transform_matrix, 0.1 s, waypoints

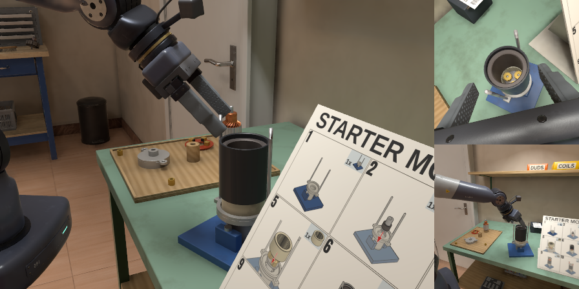R 527 -75 219, 67 -1 -74, -1 -100 0, 85. Camera 577 -656 394, -9 93 -35, 100 9 -1
matrix: 0.739 -0.012 0.673 0.527 -0.007 -1.000 -0.011 -0.075 0.673 0.003 -0.739 0.219; gripper: 0.085

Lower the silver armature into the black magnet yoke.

matrix: 0.744 -0.010 0.668 0.529 -0.010 -1.000 -0.004 -0.069 0.668 -0.004 -0.744 0.221
